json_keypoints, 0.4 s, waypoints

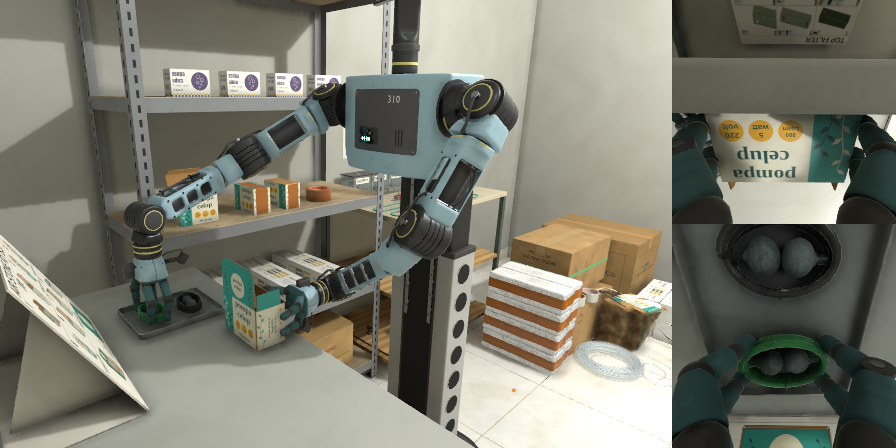R 601 -258 25, 3 0 -100, 0 100 0, 59, tips 19 -34 131, 19 41 131, -19 35 131, -19 -42 131. L 433 -47 47, 100 0 0, 0 100 0, 112, tips 18 73 126, 19 -75 125, -19 -75 126, -19 74 126. Base. Camera 914 724 509, -64 -72 -28, -75 67 1
{"right": {"points": [597.7, -258.4, 145.3, 601.4, -298.1, 25.4, 601.6, -218.8, 25.3], "thumb": [18.9, -34.1, 130.5], "index": [18.6, 41.5, 131.3], "middle": [-18.6, 34.9, 131.3], "ring": [-18.6, -42.2, 131.2]}, "left": {"points": [313.1, -46.3, 46.4, 433.4, 19.0, 46.8, 432.8, -112.7, 46.5], "thumb": [18.1, 73.4, 126.5], "index": [18.6, -75.4, 125.5], "middle": [-18.6, -74.6, 125.8], "ring": [-18.6, 74.0, 126.0]}, "base": [0.0, 0.0, 0.000]}

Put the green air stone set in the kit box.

{"right": {"points": [541.1, -246.7, 211.1, 546.4, -278.9, 91.1, 546.3, -213.3, 91.4], "thumb": [18.6, -30.3, 130.1], "index": [18.6, 27.6, 130.4], "middle": [-18.6, 27.2, 130.3], "ring": [-18.6, -28.1, 130.2]}, "left": {"points": [313.5, -46.2, 47.2, 433.8, 19.2, 46.6, 433.2, -112.5, 47.2], "thumb": [18.2, 57.6, 132.4], "index": [18.6, -61.9, 131.3], "middle": [-18.6, -48.7, 134.4], "ring": [-18.6, 58.3, 132.0]}, "base": [0.1, 0.4, 0.000]}
